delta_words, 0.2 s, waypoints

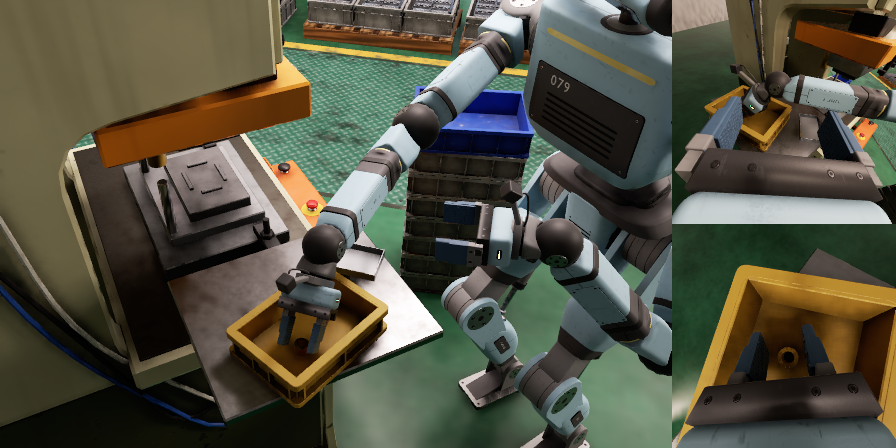R -68 875 715, -25 67 -70, -94 0 34, 44. L 179 685 792, -96 7 26, 26 6 96, 94. Camera 1940, 0 65 76, 100 0 0

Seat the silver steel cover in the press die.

R up 25 away 1 tipaway 0 L right 0
